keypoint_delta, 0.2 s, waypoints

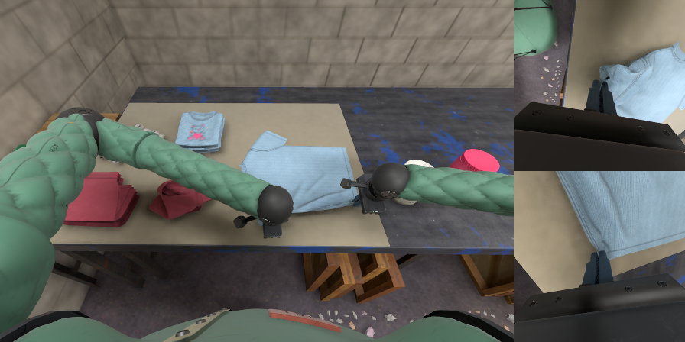R 333 658 379, 0 97 25, 0 -25 97, 3. L 37 645 302, 0 97 25, -5 -25 97, 3. Base. Head 0 52. Camera 1518, 0 79 62, 100 0 0

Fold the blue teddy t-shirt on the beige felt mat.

R500495504501501492501500501 L499486508502500502501502493 B500500500
